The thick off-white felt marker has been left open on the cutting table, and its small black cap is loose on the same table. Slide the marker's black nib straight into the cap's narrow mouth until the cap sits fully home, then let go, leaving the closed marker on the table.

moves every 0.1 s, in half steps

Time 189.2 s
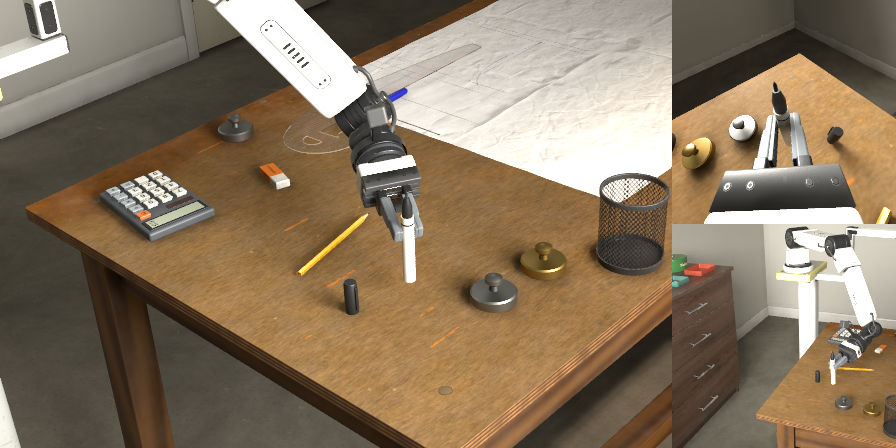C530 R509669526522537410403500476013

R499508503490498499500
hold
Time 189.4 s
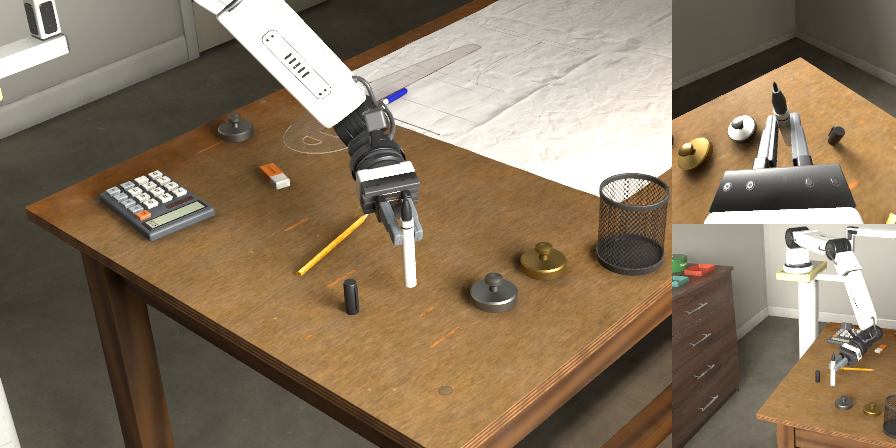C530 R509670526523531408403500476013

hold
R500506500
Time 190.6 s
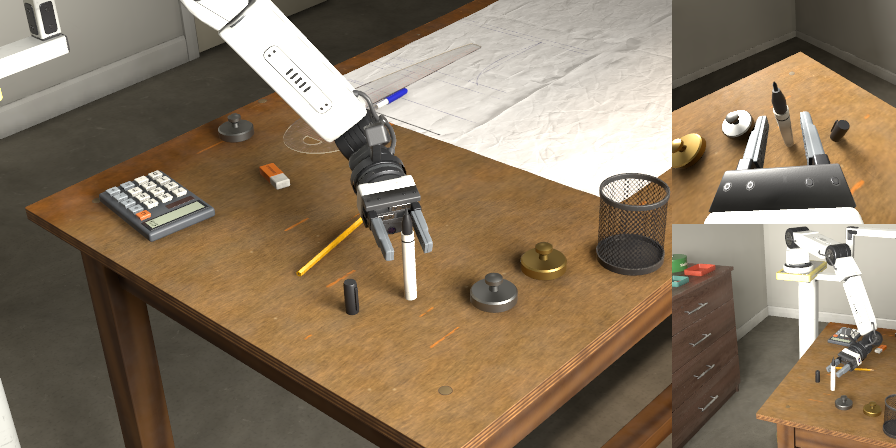C530 R509675526523531408403500475036

R499500503
R496500514
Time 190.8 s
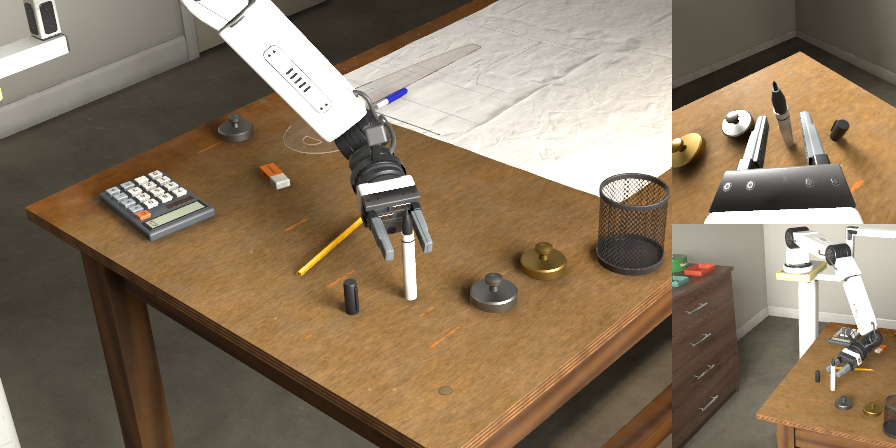C530 R509675527523531408403500476036

R491500528503500501500
R480504537510500501500
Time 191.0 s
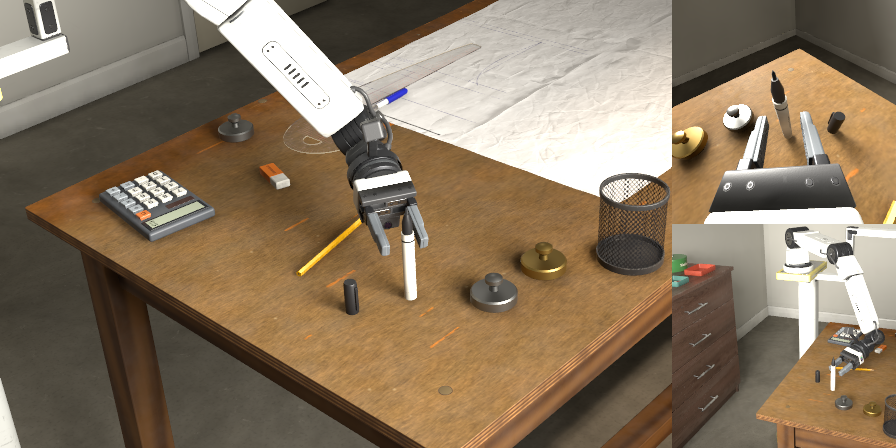C530 R507675530523532408403500475036

R465508536515500503500
R440518516522500506500
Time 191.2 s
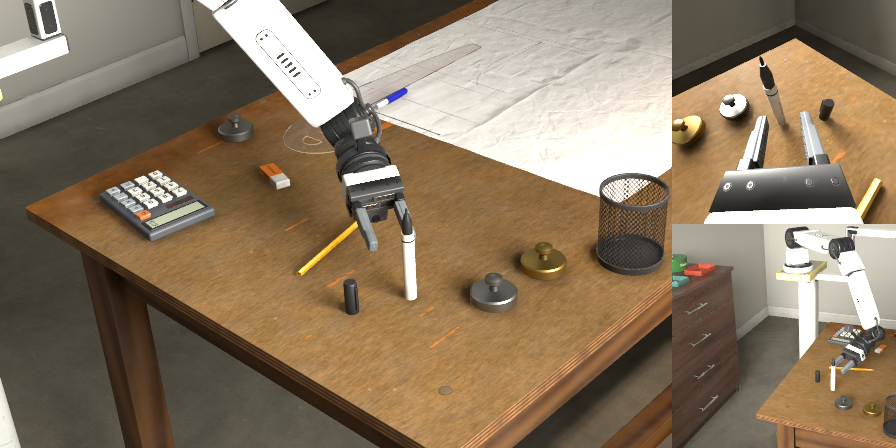C530 R503676534523539411403500475036

R423524494530502508500
R428524483527502507500
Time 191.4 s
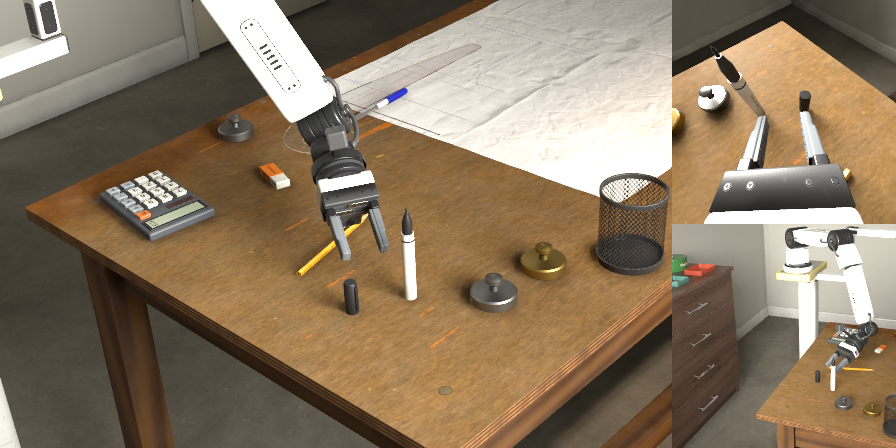C530 R494679532521549416403500476036

R445518485522500506500
R469510490
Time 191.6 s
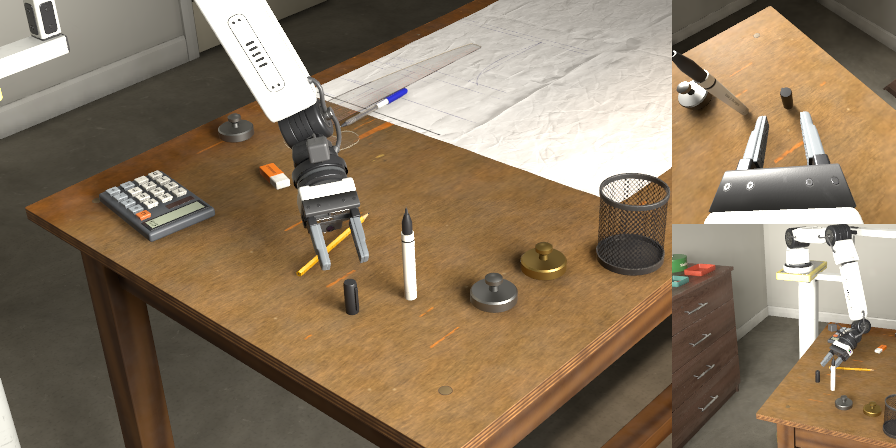C530 R489681531520555419403500476036

R489504497
hold
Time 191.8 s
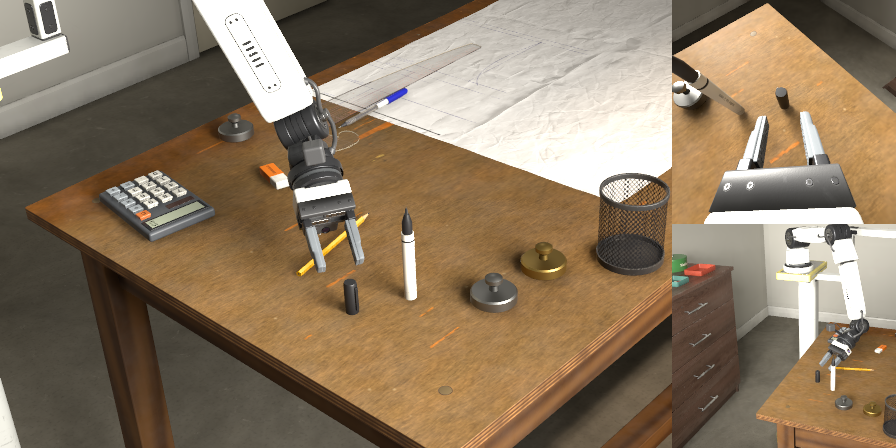C530 R488681531520556419403500476036

hold
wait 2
R504504486
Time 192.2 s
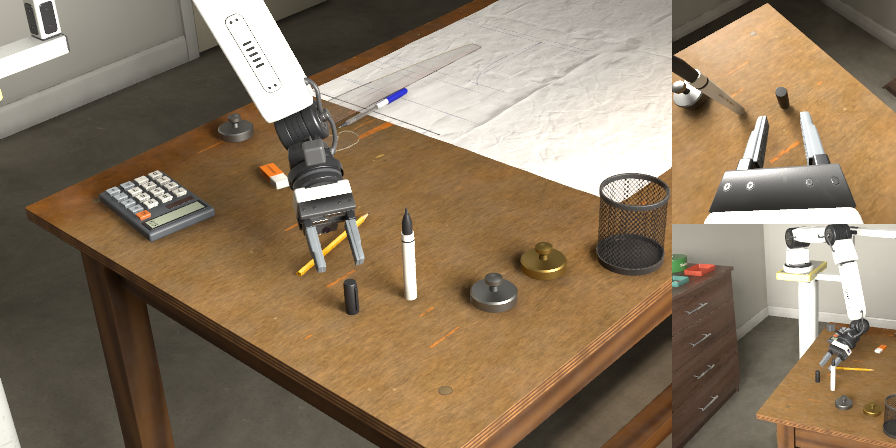C530 R488681531520555419403500476036

R507510473
R509518463
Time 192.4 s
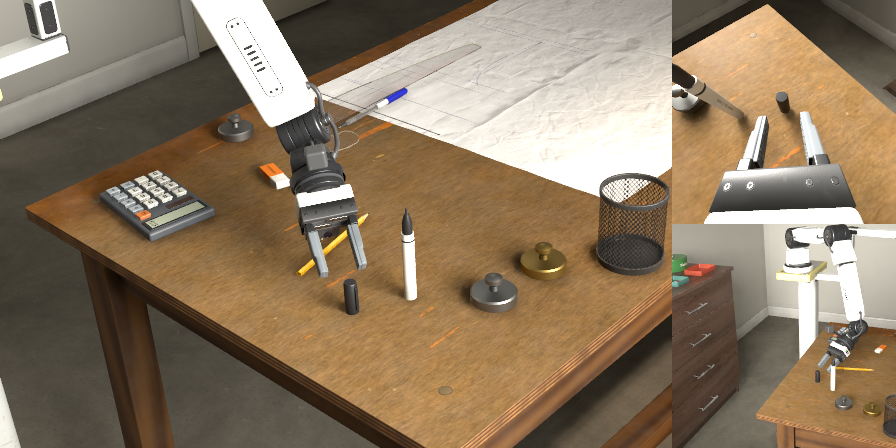C530 R489682528520555419403500476036

R511520459
R509514467
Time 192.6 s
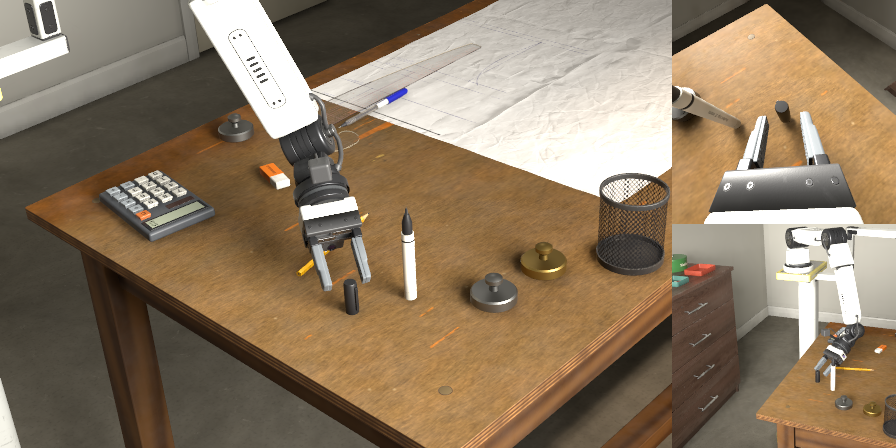C530 R490684524520555419403500476036

R505508481
hold
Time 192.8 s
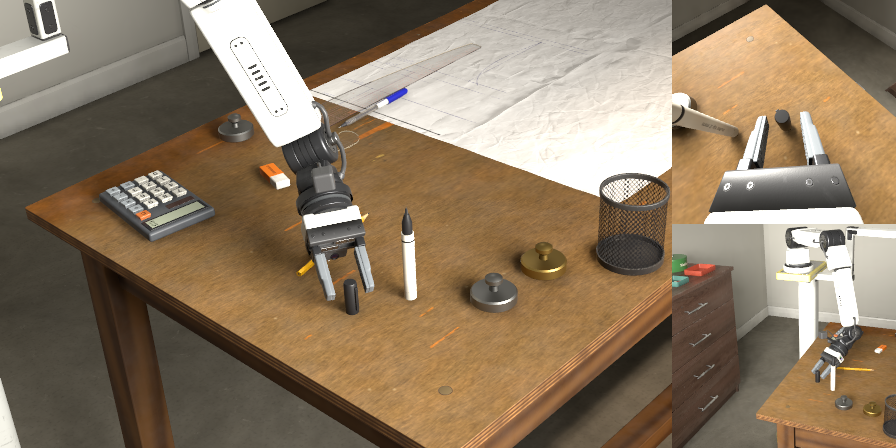C530 R491685521520555419403500476036

hold
R500500500502500499464
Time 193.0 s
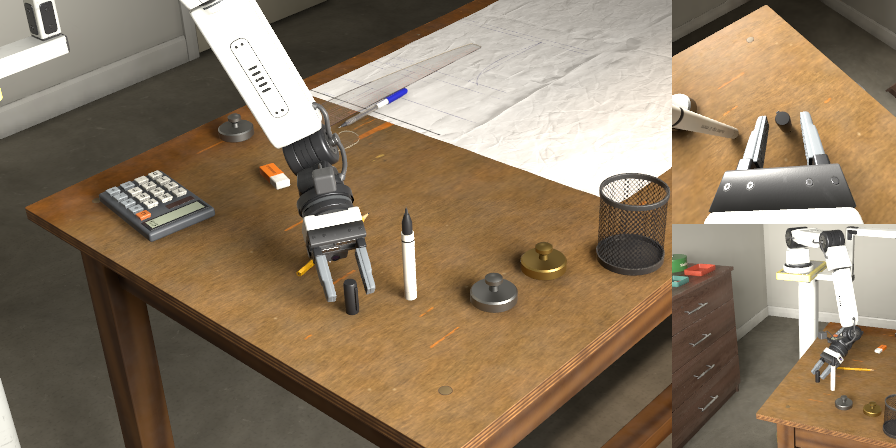C530 R491685521520555419403500476036

hold
hold
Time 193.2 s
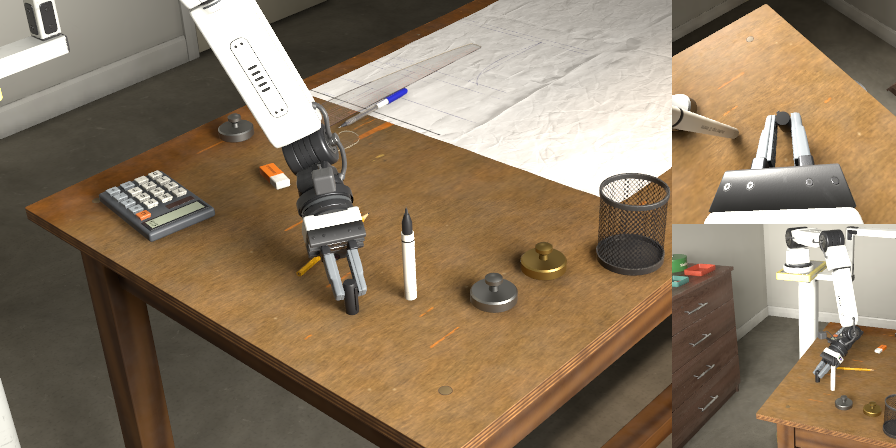C530 R491685521520556420403500476016

R500500500
R500498500
R500486500
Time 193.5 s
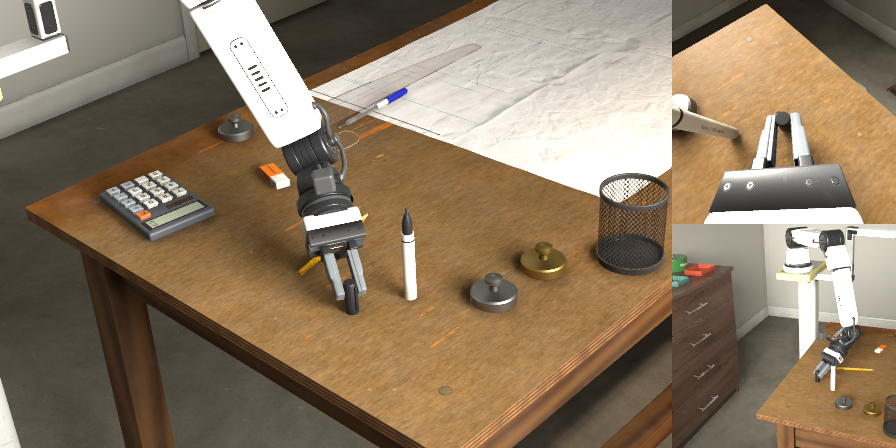C530 R491685521520556420403500476015

R500470500
R502448499
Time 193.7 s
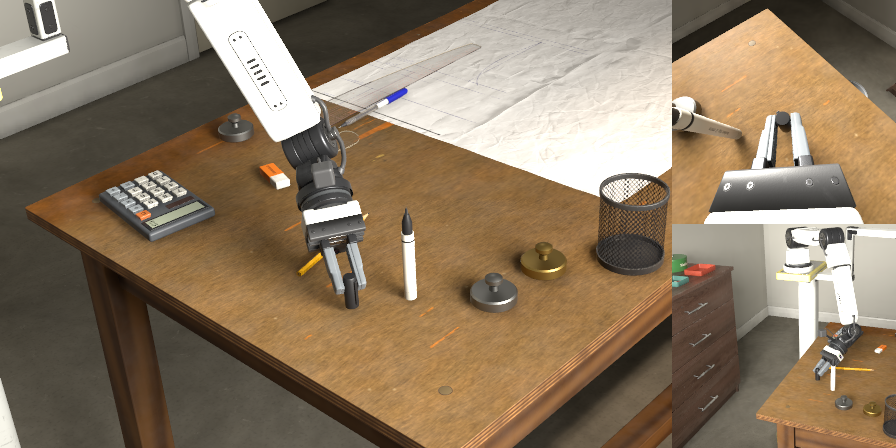C530 R491682521521556420403500476015

R503430501
R503418501
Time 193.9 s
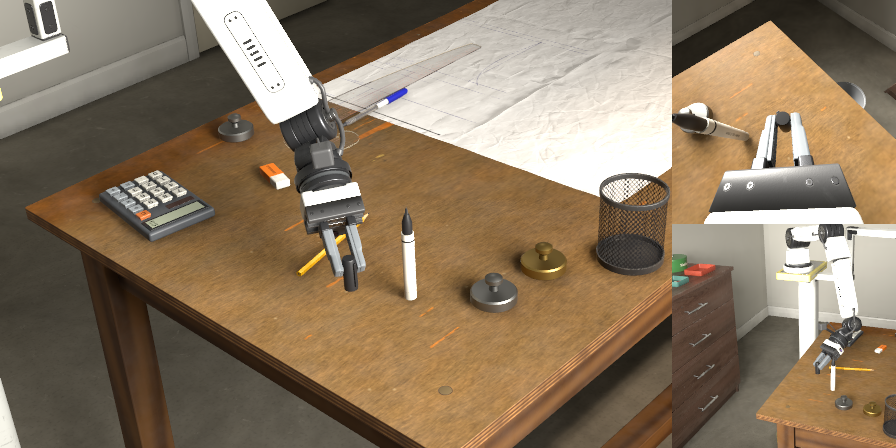C530 R491675521521556420403501476015

R504416502
R505416501
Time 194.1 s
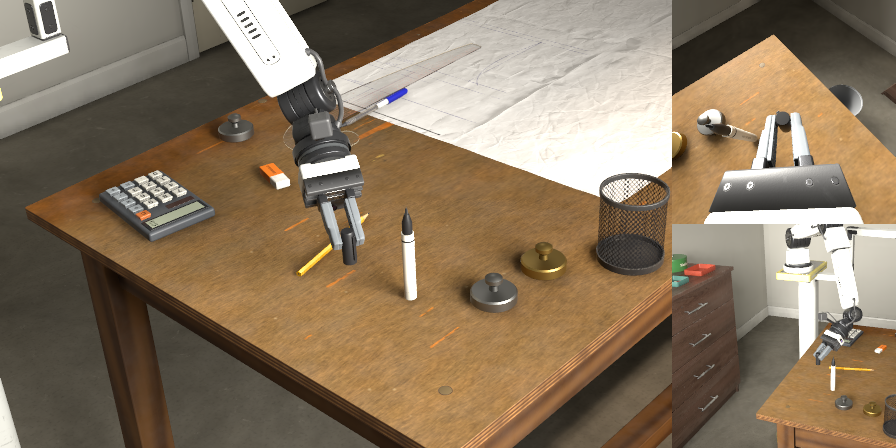C530 R492666521521556420403501475015

R505418501
R504434500
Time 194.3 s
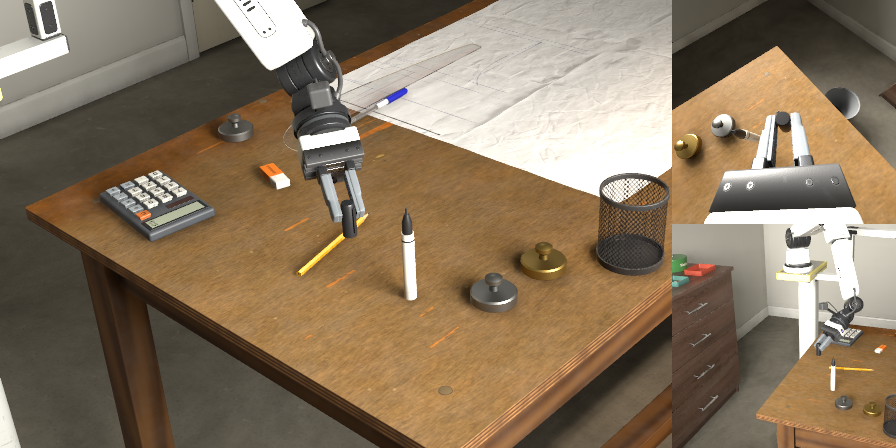C530 R492657521521556420403500476015

R503454501
R500476500
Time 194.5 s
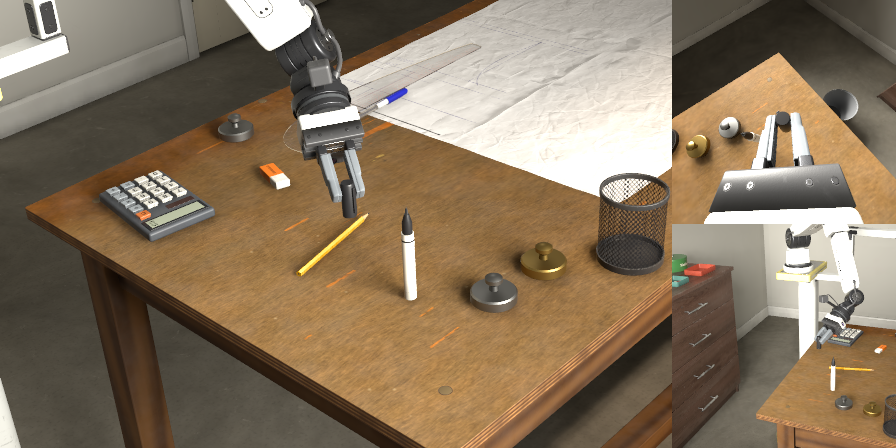C530 R493651522520556420403500476015

hold
hold
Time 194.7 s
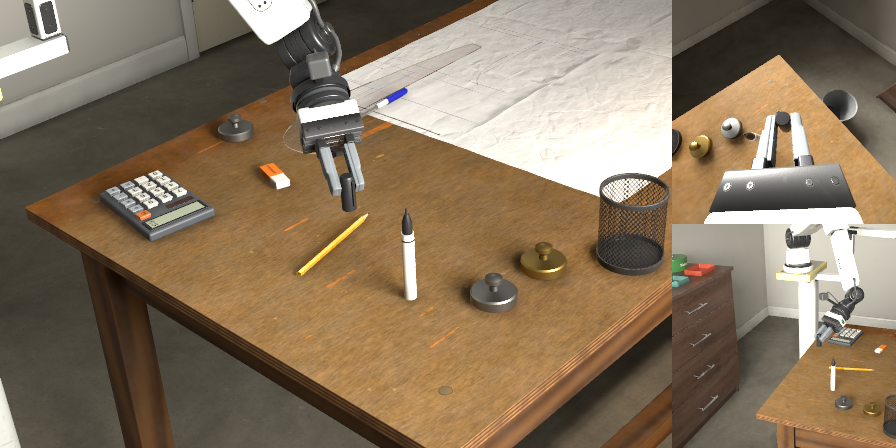C530 R492650522520556420403500476015

hold
R514500504
R530502508
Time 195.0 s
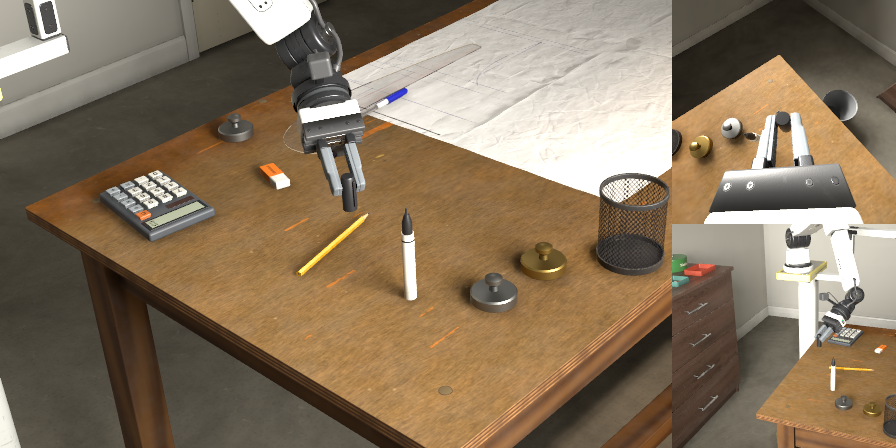C530 R494650522520556420403500476015

R545502514
R555502515
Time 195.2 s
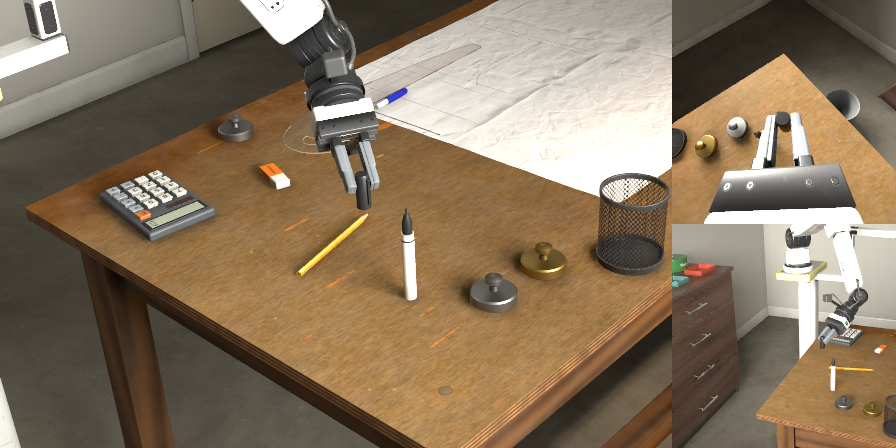C530 R498650523520556420403500476015

R557504516
R550510515
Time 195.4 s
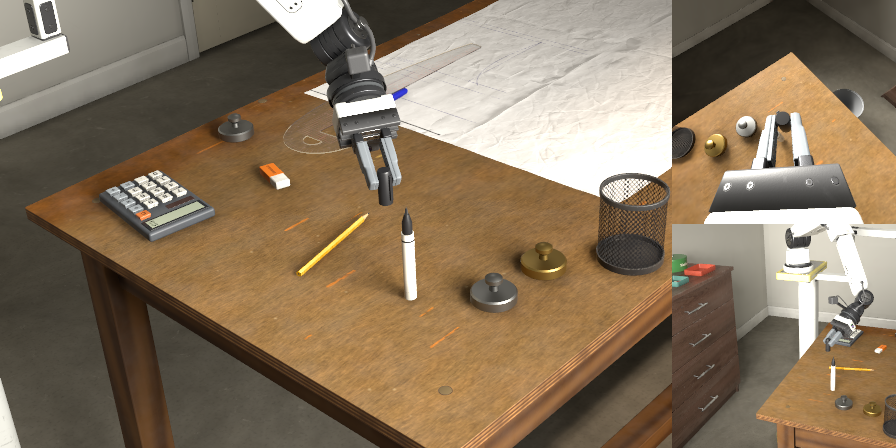C530 R504651525520556420403500476015

R531518510
R514524504
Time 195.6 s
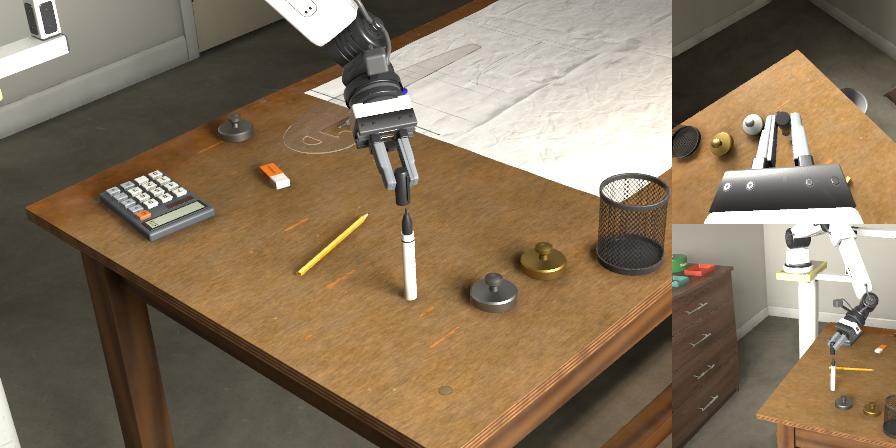C530 R508652526520556420403500476015

R504528500
R500530500
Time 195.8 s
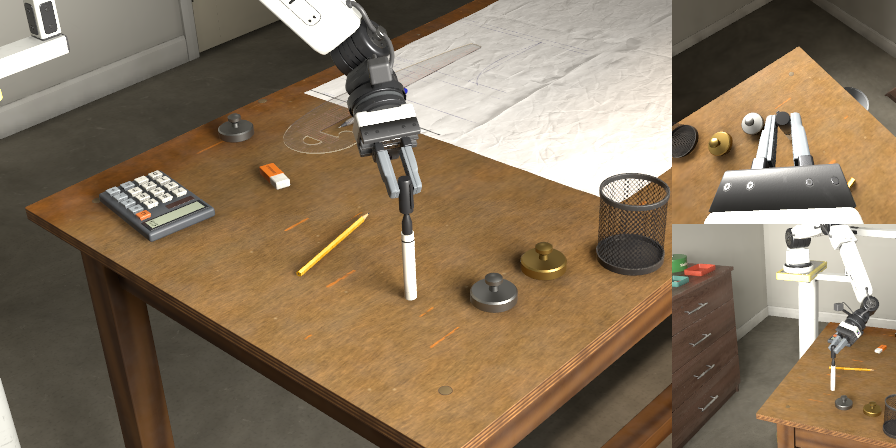C530 R509656526520556420403500476015

R500530500
R500530500
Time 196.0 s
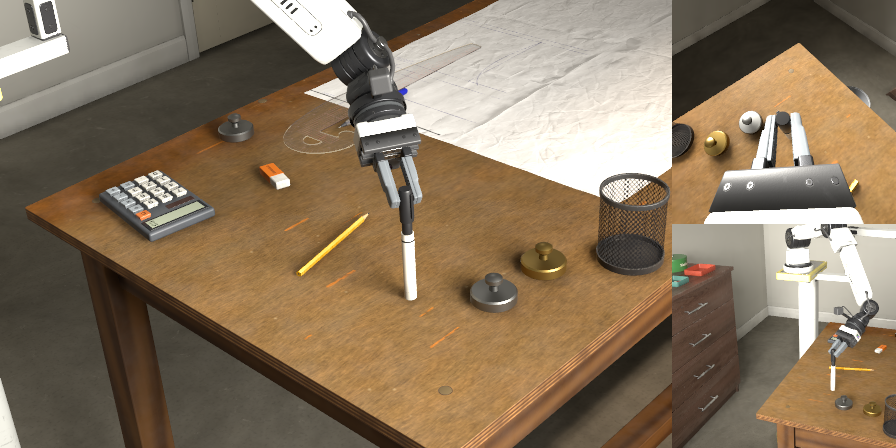C530 R509659526520556420403500476015

R500526500
R500522500
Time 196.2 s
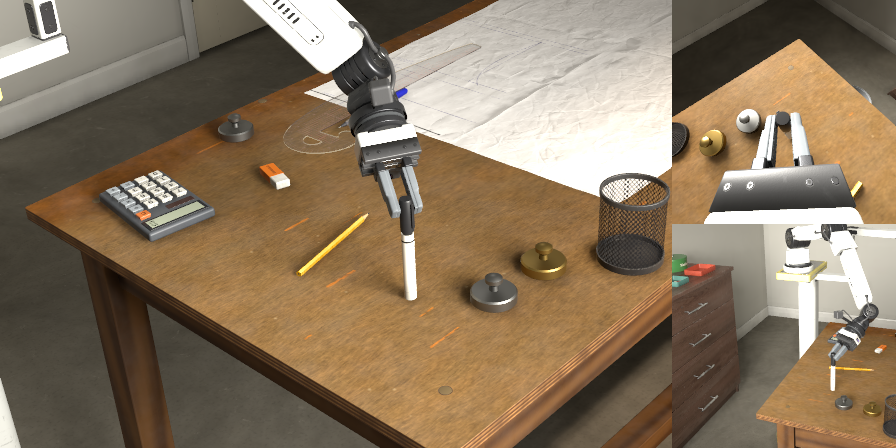C530 R509662526520556420403500476015

R500518500
R498518501
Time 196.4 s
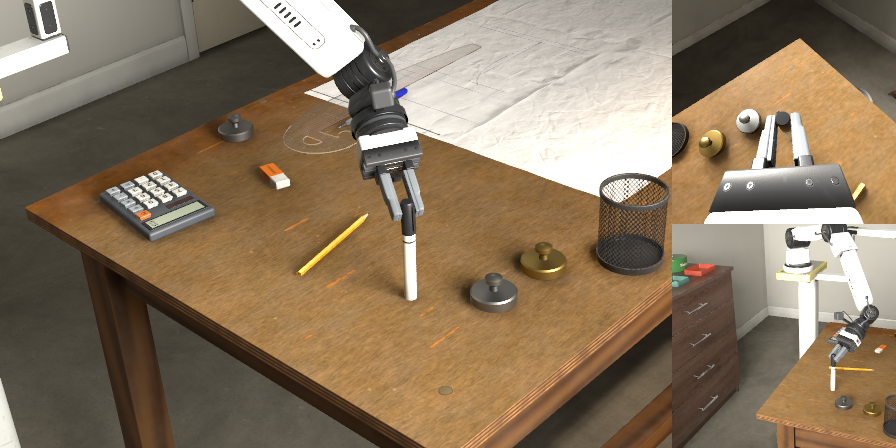C530 R509662526520555419403500476015

hold
hold
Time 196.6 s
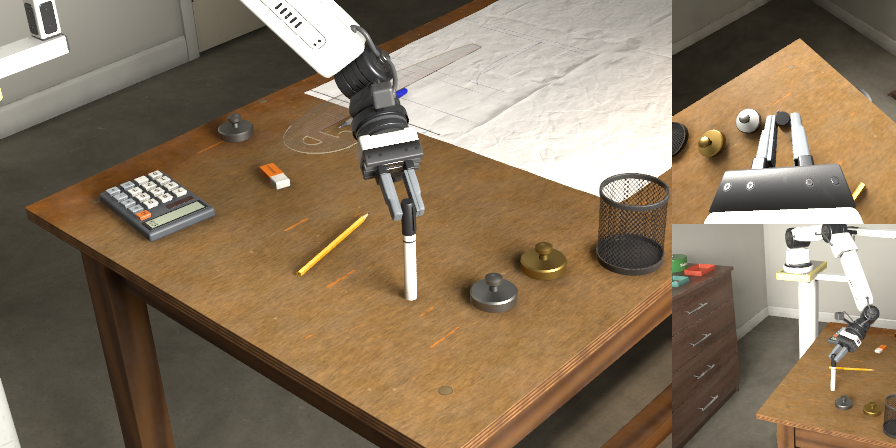C530 R509662526520555419403500476015

hold
R496506498
R496494498
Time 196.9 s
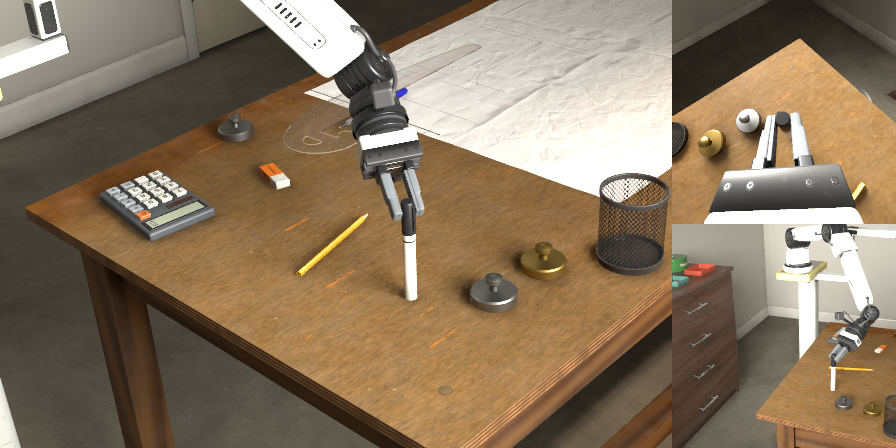C530 R509662526520555419403500476015

R497472499507502500500
R498454501512506498500
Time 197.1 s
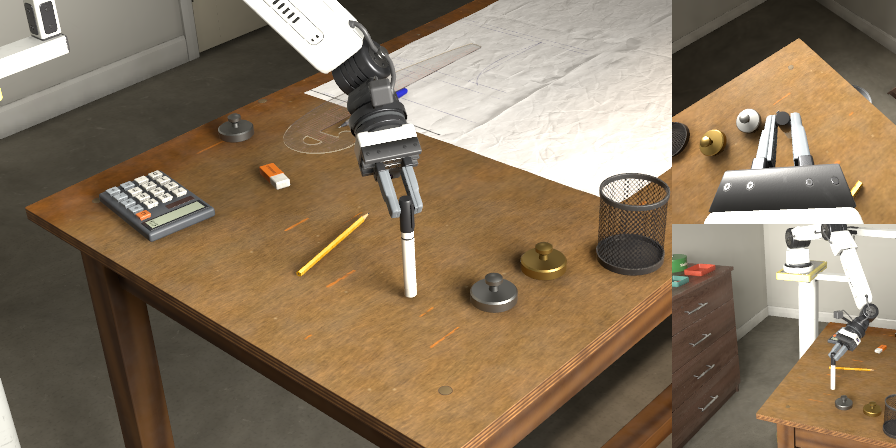C530 R509660526520557420403501476015

R494466506519510496500
R489486509525512495500
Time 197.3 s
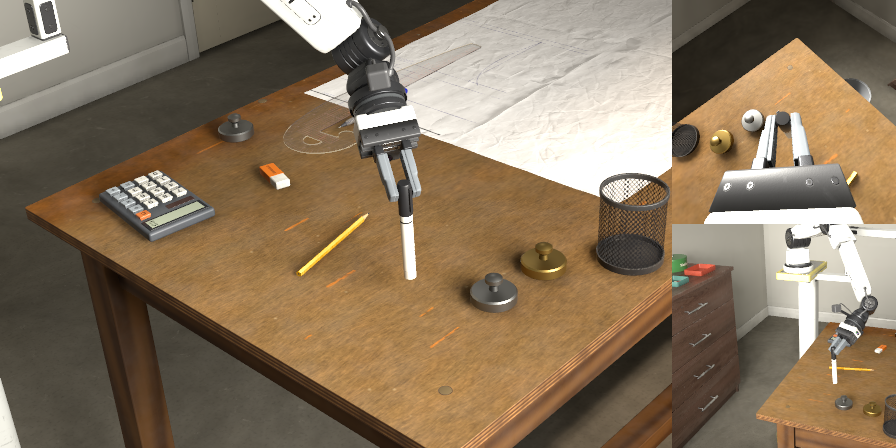C530 R508656527518562424402503480015

R488502511531512494500
R486510512534514494500
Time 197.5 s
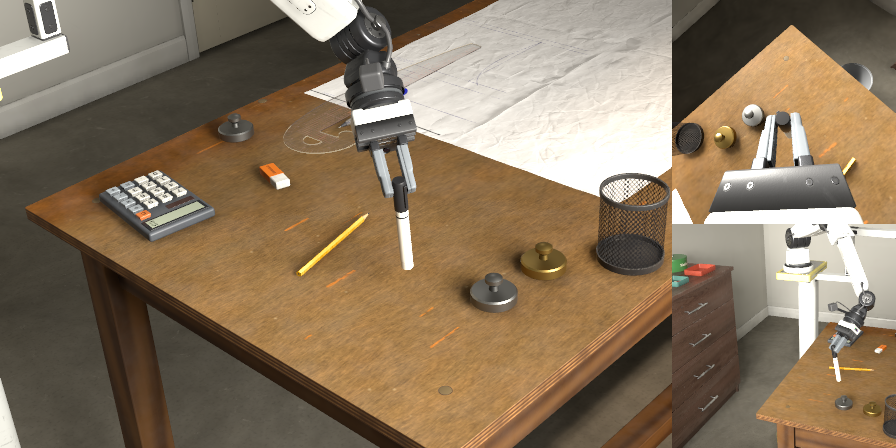C530 R507656528516570430401508485015

R485516513534514494500
R485516513534514494500
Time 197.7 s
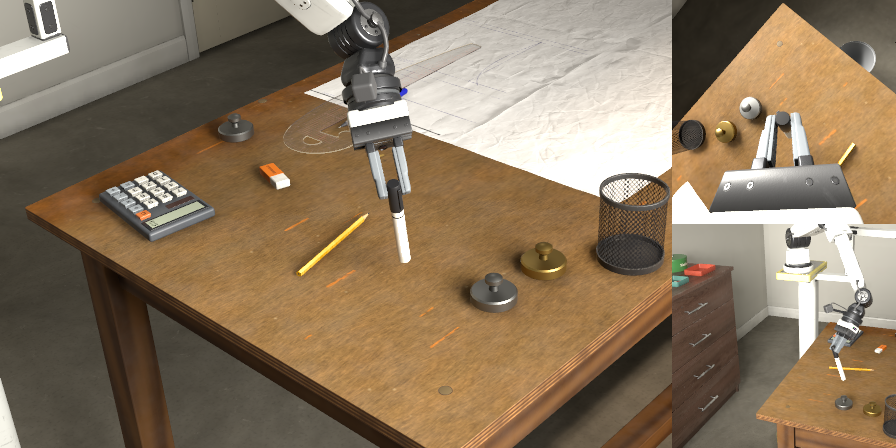C530 R505658529514578439401511492015

R483518514534514494500
R485518513533514493500
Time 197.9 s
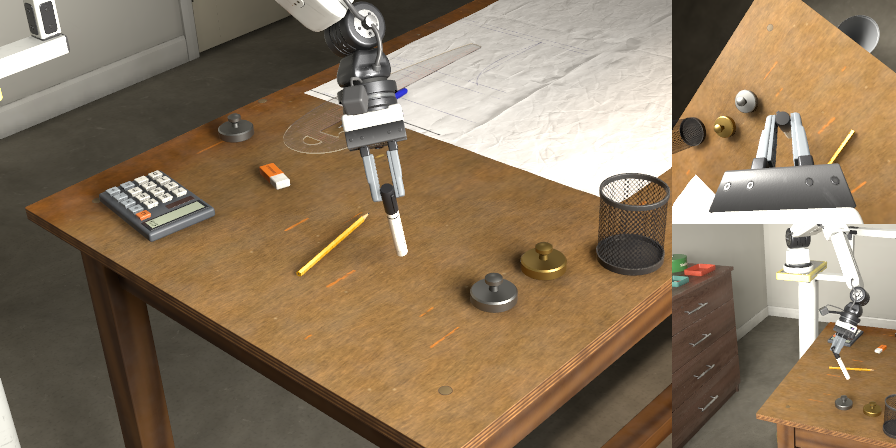C530 R504659530513583446401513497015

R484518512533514493500
R485520513534514494500
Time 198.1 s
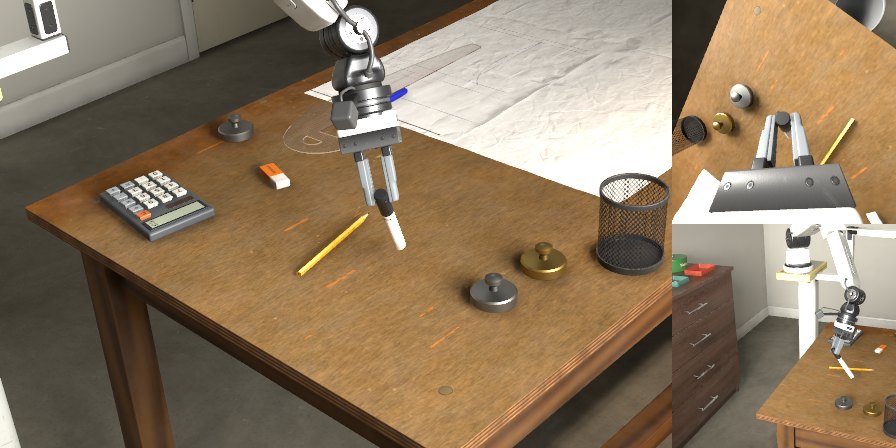C530 R502662532513590459402517506015

R485522513534514494500
R485522513534514494500
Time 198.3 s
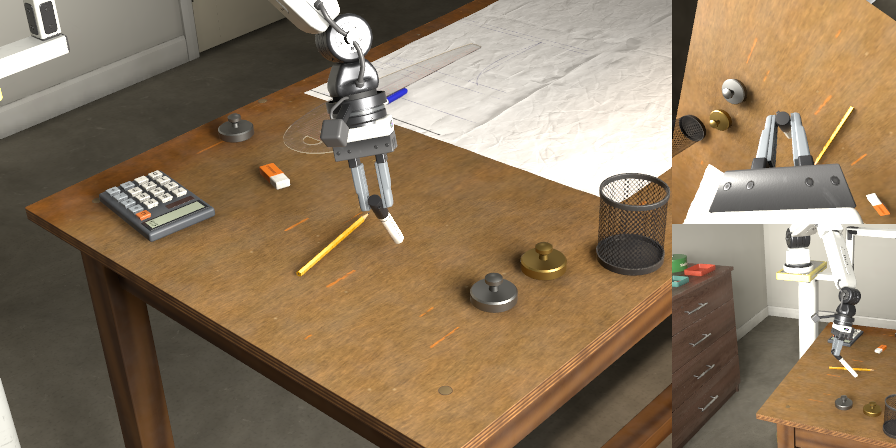C530 R500663533513594467402517511015

R485522513534514494500
R485524513531514494500
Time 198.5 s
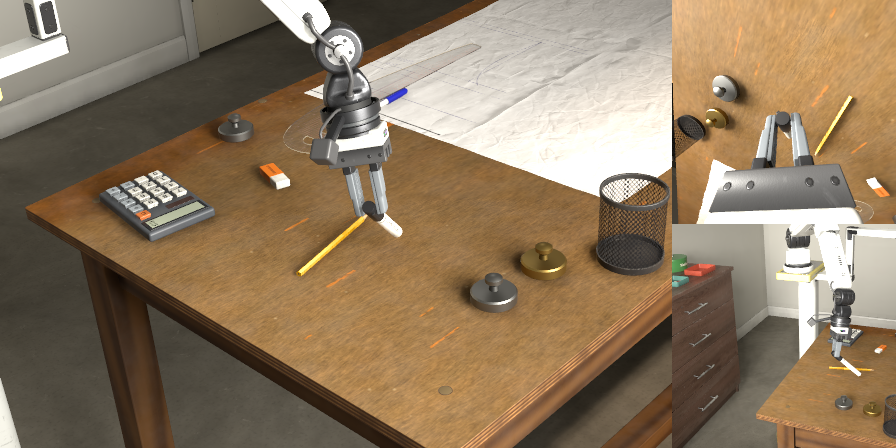C530 R498666535514597481404518520015

R485526513531514494500
R483530514534514494500
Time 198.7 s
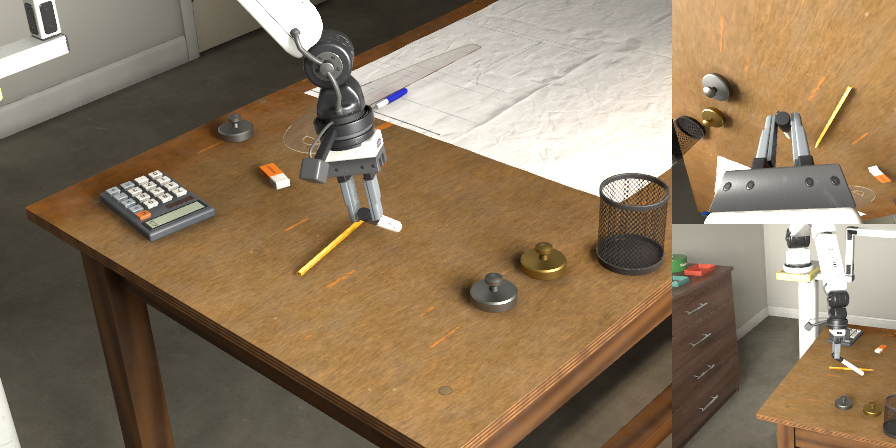C530 R497669537515598492405517527015

R485530513535514494500
R485530513534514494500
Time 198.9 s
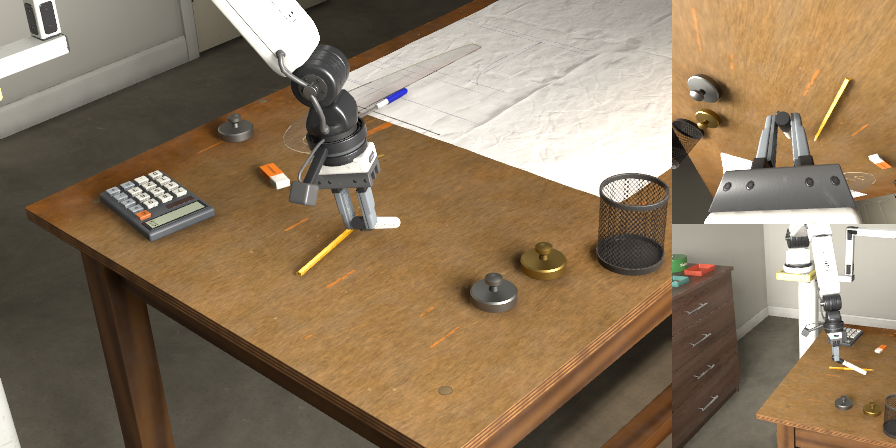C530 R495672538517598504407515534015

R485532513534514494500
R485532513533514493500
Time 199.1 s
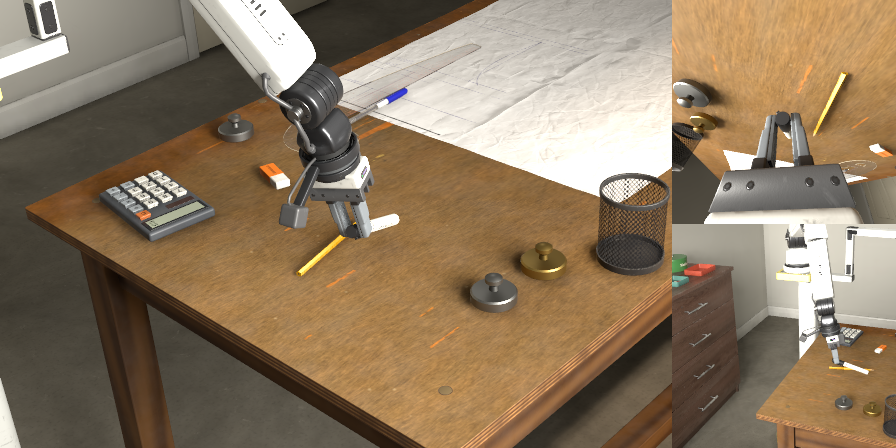C530 R493676539520597515410512541015

R486532512533516493500
R485532513534516494500
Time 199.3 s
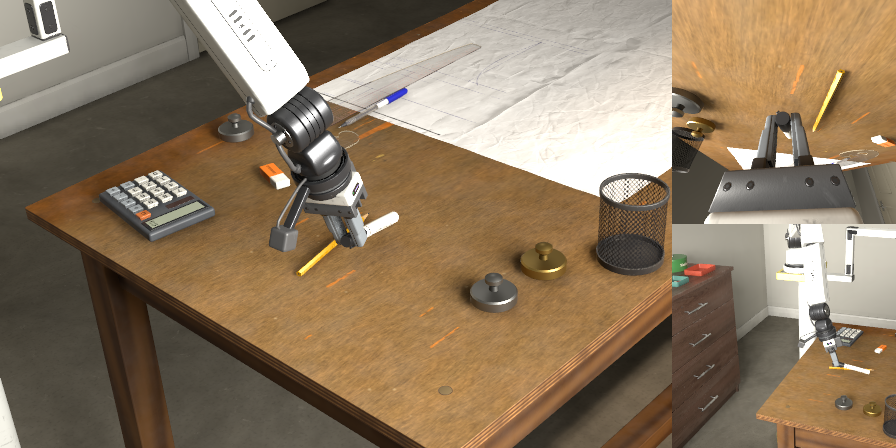C530 R492679541524594525412509547015

R487534514534514494500
R488534511531512494500
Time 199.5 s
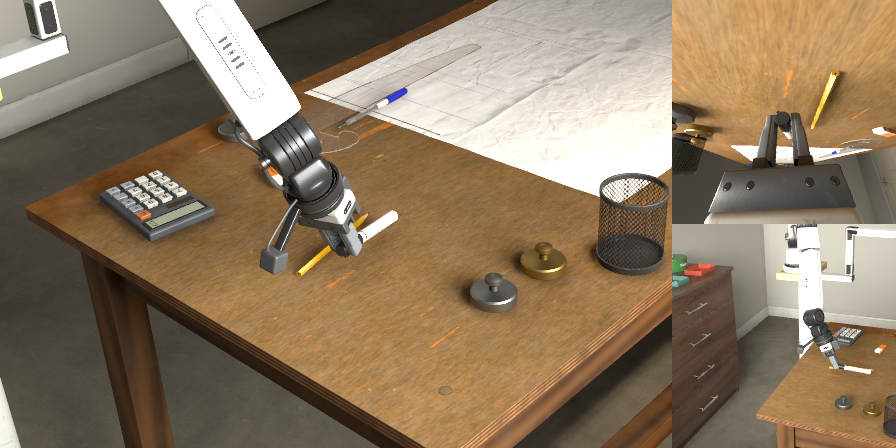C530 R490683542527590535415505553015

R492528507524510493500
R498520504516508496500
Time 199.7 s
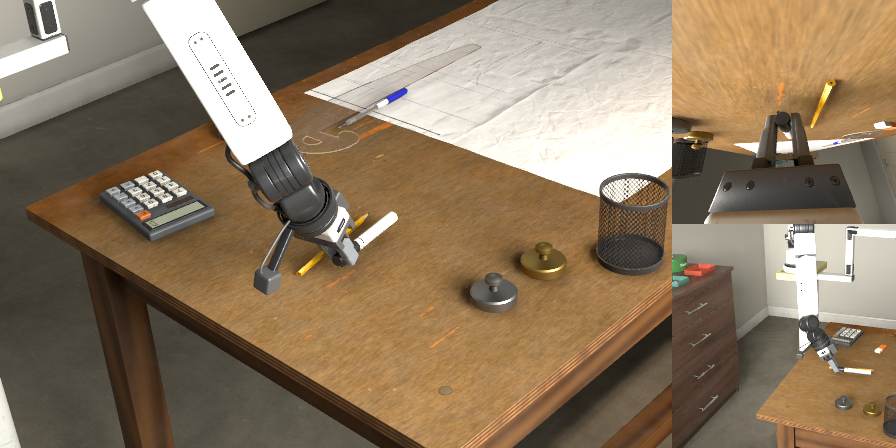C530 R489686543530586541417502556015

R501510502
hold
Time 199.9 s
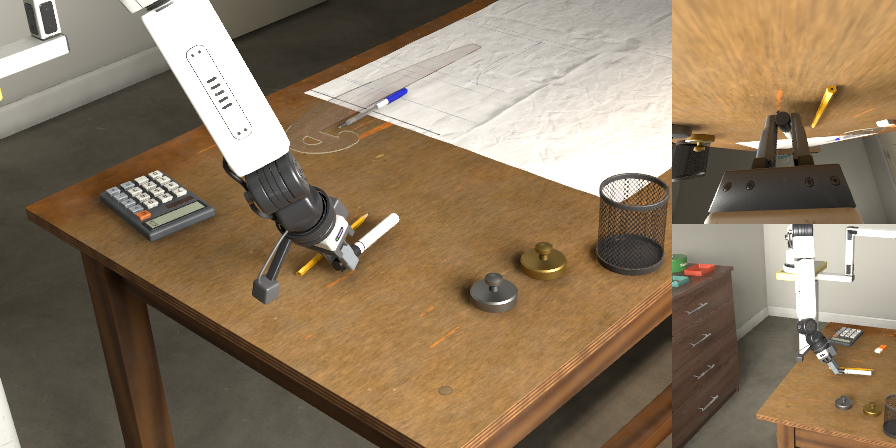C530 R489688543532584545418500558015

hold
R500504500
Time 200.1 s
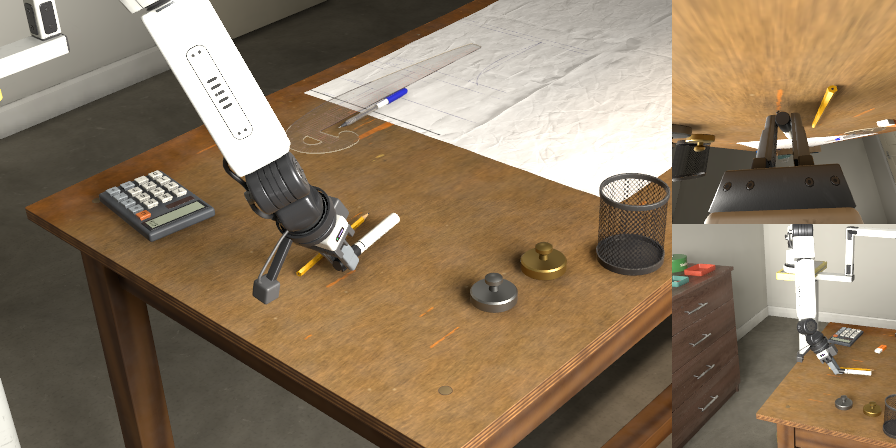C530 R489688543532584545418500558015

R500510500
R500512500
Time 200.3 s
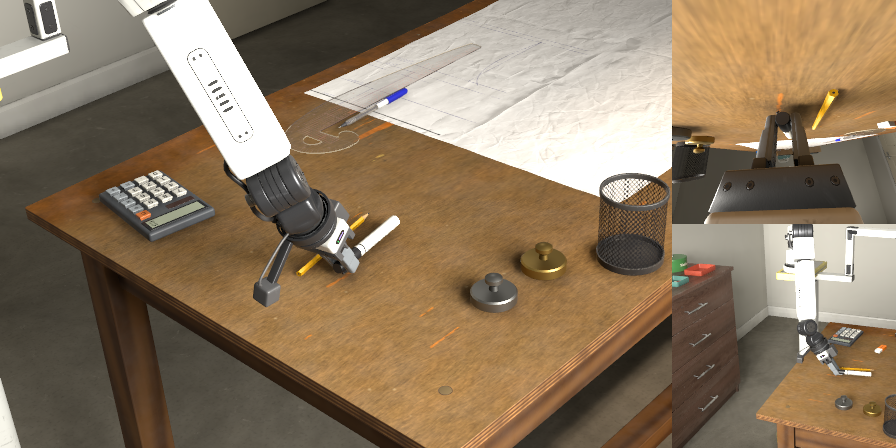C530 R489689543532584545418500558015

R500510500
R500506500
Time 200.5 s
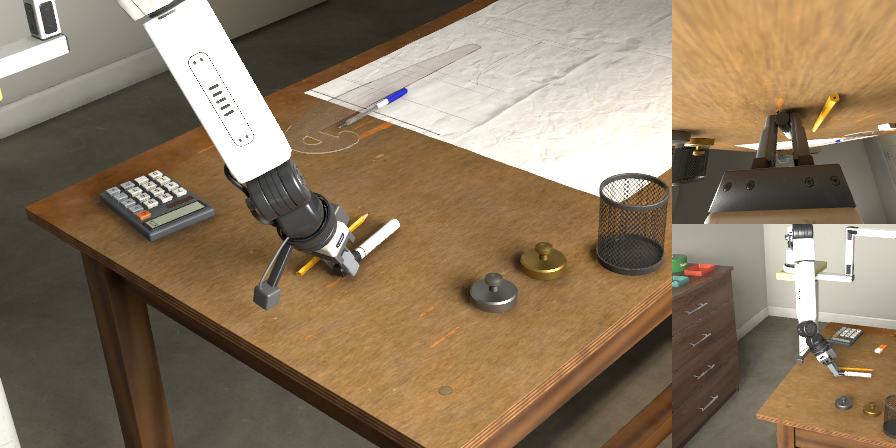C530 R489690543532584545418500558015

R500502500500500500517
hold
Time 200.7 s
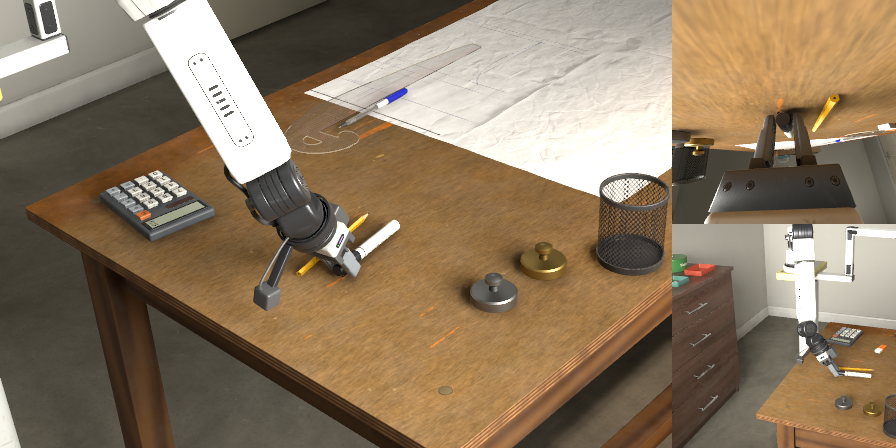C530 R489690543532584545418500558029

R500502500
hold
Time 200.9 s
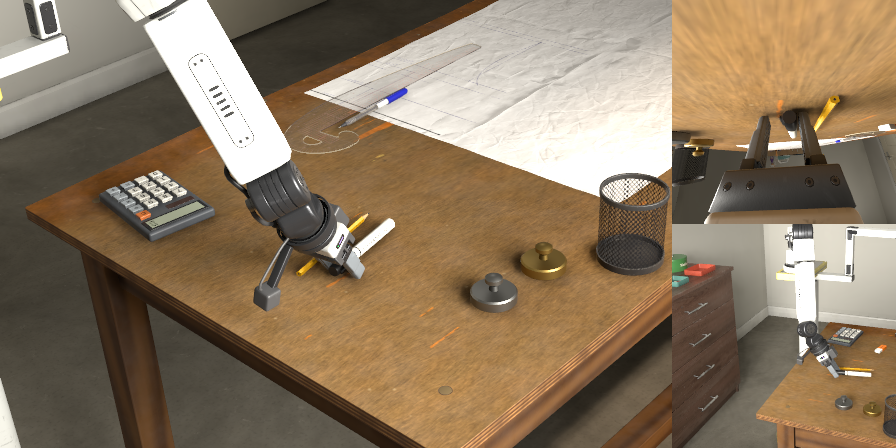C530 R489690543532584545418500558032

R500498500
R499488498
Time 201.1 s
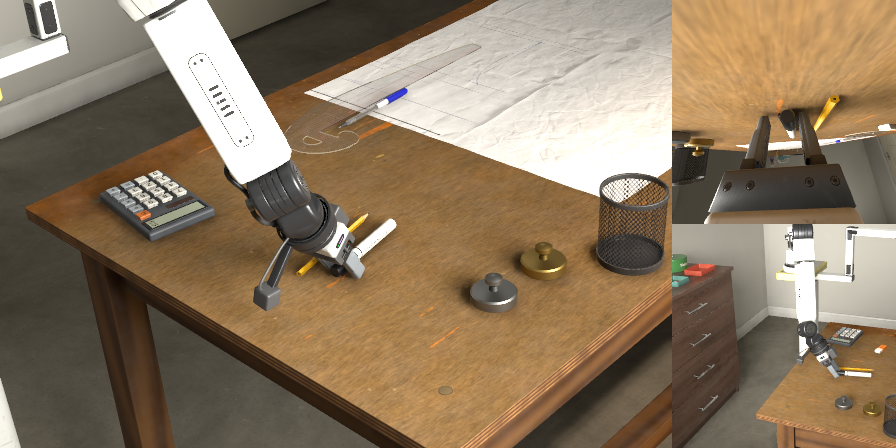C530 R489690543532584545418500558032

R498474497500500500536
R496454493
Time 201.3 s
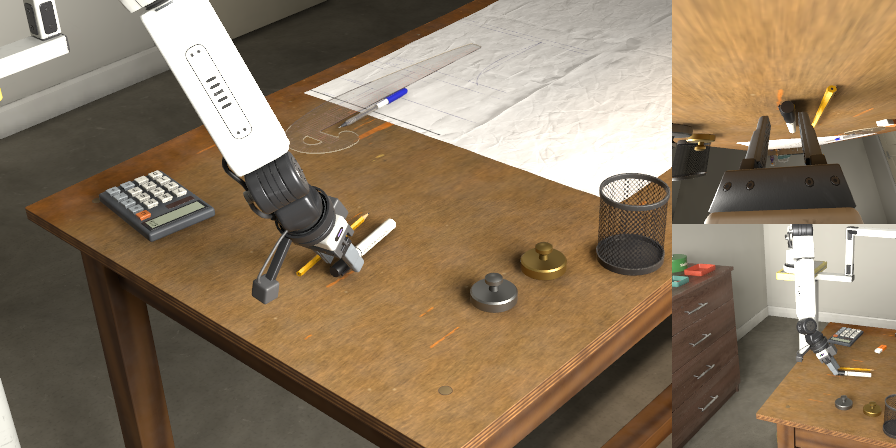C530 R489686543532584545418500558043

R492434491
R489420485
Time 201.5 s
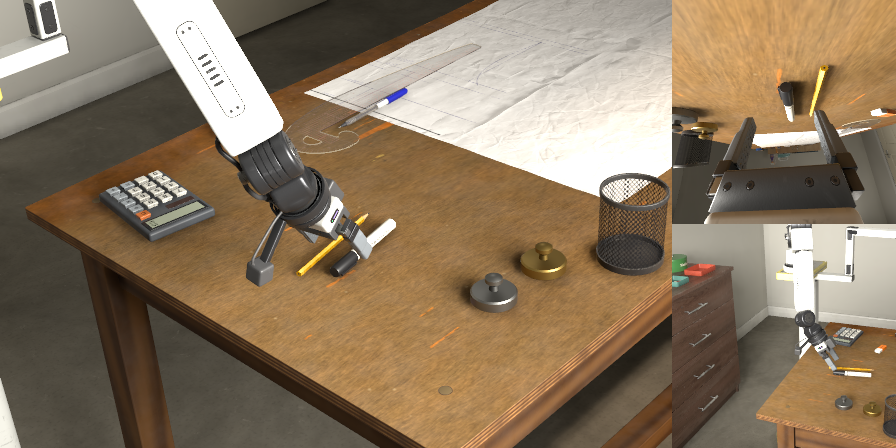C530 R488678541532584544418500558068

R486416480
R487430482
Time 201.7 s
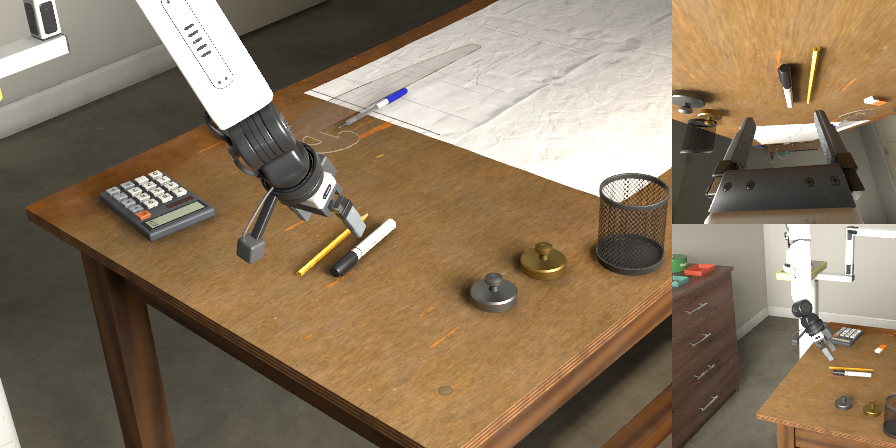C530 R486669539532584544418500558068

R491450489
R495474496
